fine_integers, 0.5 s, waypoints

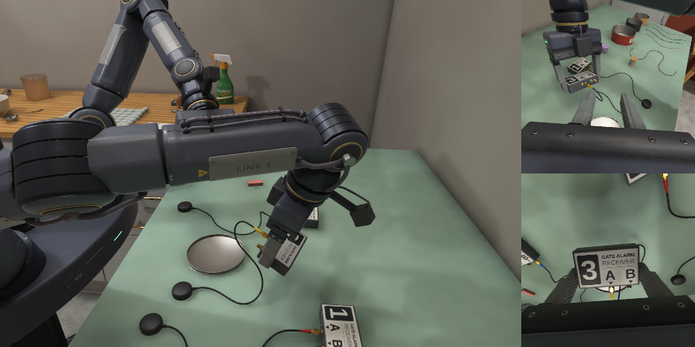R 576 -51 97, -32 17 -93, -26 -96 -8, 84. L 460 3 196, 48 -72 -50, -81 -58 6, 36. Camera 640 -515 467, -18 87 -46, 98 21 1
57649,-5070,9655,-29470,3631,5123,8437,46044,308,19558,21203,-10376,11729,3623

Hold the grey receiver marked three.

55815,-7009,10239,-28318,6825,6746,7202,46394,-2187,18867,23843,-9520,10670,3623
